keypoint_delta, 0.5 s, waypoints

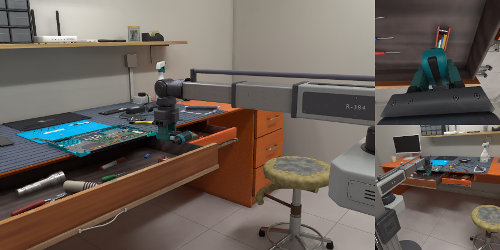R -84 351 1291, 1 100 1, 54 -1 84, 40. Base. Camera 1147, 0 24 97, 100 2 0

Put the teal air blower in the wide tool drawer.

R436500461498500512500500486 B500500500
